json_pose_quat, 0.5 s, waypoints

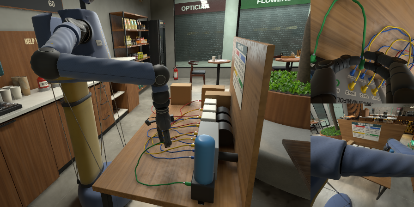R 675 -606 133, 3 15 -99, -32 94 13, 7, tips 0 -16 158, 15 13 160, -15 15 160. Base. Camera 768 -1423 637, -15 93 -34, 99 14 -5
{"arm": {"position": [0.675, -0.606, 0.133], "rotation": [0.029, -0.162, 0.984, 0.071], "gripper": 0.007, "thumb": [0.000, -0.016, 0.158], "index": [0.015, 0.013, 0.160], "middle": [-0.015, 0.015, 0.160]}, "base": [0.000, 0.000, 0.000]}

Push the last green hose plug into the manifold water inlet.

{"arm": {"position": [0.730, -0.640, 0.136], "rotation": [0.044, 0.021, 0.996, 0.076], "gripper": 0.000, "thumb": [0.000, -0.007, 0.153], "index": [0.015, 0.004, 0.156], "middle": [-0.015, 0.006, 0.156]}}
